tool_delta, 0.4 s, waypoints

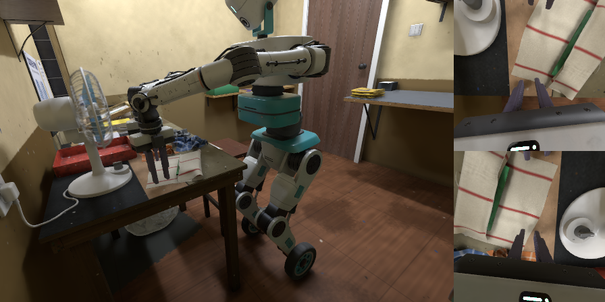R -330 348 812, 0 100 0, -92 0 -39, 25. L -247 350 648, 0 100 1, 74 -1 67, 30. Base. Camera 1134, -2 38 93, 100 6 0

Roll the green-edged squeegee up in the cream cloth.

R493496502500500522500 L508482500501500475500 B500500500
